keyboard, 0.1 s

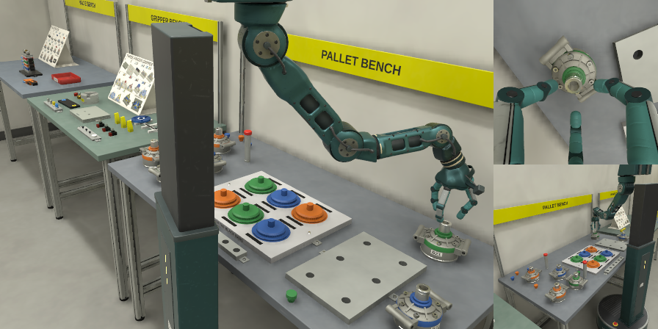R 592 647 1121, 0 100 0, -97 0 23, 59, tips 0 -38 152, 33 19 152, -33 19 152. Base. Camera 764, 1 41 91, 100 -2 0

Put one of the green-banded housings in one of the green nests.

> d1 f1 s1 x1
